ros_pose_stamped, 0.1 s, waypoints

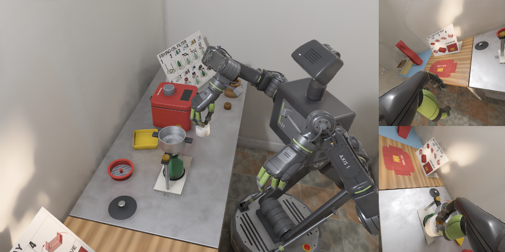R 468 -53 314, -1 0 -100, 100 8 -1, 5, tips 15 36 124, 24 53 125, 6 59 126, -10 42 56, -22 42 51. L 401 310 349, 1 0 -100, -99 -15 -1, 44, tips 15 -17 124, 23 -77 125, 6 -76 125, -10 -41 66, -22 -40 59. Base. Camera 820 763 1049, -26 -72 -65, -94 34 0
right_pose: {position: {x: 0.4677, y: -0.0530, z: 0.3141}, orientation: {x: -0.676, y: -0.736, z: 0.004, w: 0.005}}
right_gripper: {position: 0.0050}
right_thumb: {thumb_x: 0.0154, thumb_y: 0.0361, thumb_z: 0.1242}
right_index: {index_x: 0.0239, index_y: 0.0529, index_z: 0.1250}
right_middle: {middle_x: 0.0064, middle_y: 0.0593, middle_z: 0.1260}
right_ring: {ring_x: -0.0104, ring_y: 0.0421, ring_z: 0.0561}
right_little: {little_x: -0.0220, little_y: 0.0416, little_z: 0.0514}
left_pose: {position: {x: 0.4012, y: 0.3105, z: 0.3492}, orientation: {x: -0.757, y: 0.654, z: -0.001, w: 0.004}}
left_gripper: {position: 0.0444}
left_thumb: {thumb_x: 0.0152, thumb_y: -0.0170, thumb_z: 0.1242}
left_index: {index_x: 0.0233, index_y: -0.0766, index_z: 0.1254}
left_middle: {middle_x: 0.0062, middle_y: -0.0763, middle_z: 0.1254}
left_ring: {ring_x: -0.0098, ring_y: -0.0405, ring_z: 0.0656}
left_little: {little_x: -0.0215, little_y: -0.0396, little_z: 0.0591}
base: {forward: 0.0000, left: 0.0000, turn_left: 0.000}

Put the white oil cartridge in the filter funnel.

right_pose: {position: {x: 0.5445, y: -0.0944, z: 0.3208}, orientation: {x: -0.685, y: -0.729, z: 0.004, w: 0.005}}
right_gripper: {position: 0.0000}
right_thumb: {thumb_x: 0.0154, thumb_y: 0.0521, thumb_z: 0.1182}
right_index: {index_x: 0.0220, index_y: 0.0478, index_z: 0.1230}
right_middle: {middle_x: 0.0054, middle_y: 0.0473, middle_z: 0.1199}
right_ring: {ring_x: -0.0107, ring_y: 0.0424, ring_z: 0.0557}
right_little: {little_x: -0.0213, little_y: 0.0407, little_z: 0.0522}
left_pose: {position: {x: 0.4020, y: 0.3098, z: 0.3492}, orientation: {x: -0.757, y: 0.654, z: -0.001, w: 0.004}}
left_gripper: {position: 0.0448}
left_thumb: {thumb_x: 0.0151, thumb_y: -0.0171, thumb_z: 0.1242}
left_index: {index_x: 0.0242, index_y: -0.0769, index_z: 0.1255}
left_middle: {middle_x: 0.0056, middle_y: -0.0767, middle_z: 0.1253}
left_ring: {ring_x: -0.0098, ring_y: -0.0405, ring_z: 0.0658}
left_little: {little_x: -0.0213, little_y: -0.0396, little_z: 0.0587}
base: {forward: 0.0002, left: -0.0001, turn_left: -0.001}
